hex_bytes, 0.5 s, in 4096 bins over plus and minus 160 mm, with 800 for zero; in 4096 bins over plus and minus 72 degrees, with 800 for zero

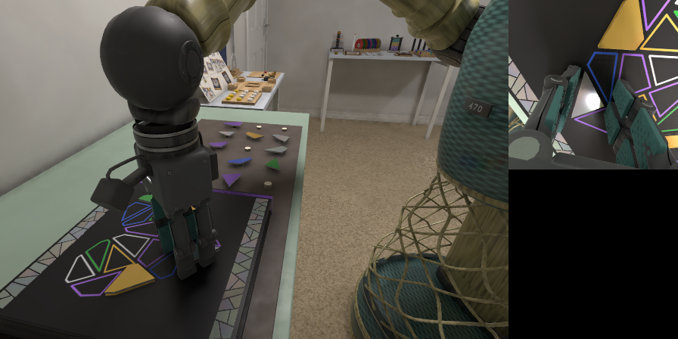R -90 267 262, 0 100 0, -63 0 78, 41. Camera 1110, 0 50 87, 100 0 0

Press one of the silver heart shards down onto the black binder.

84D87D7687D18647FFA17
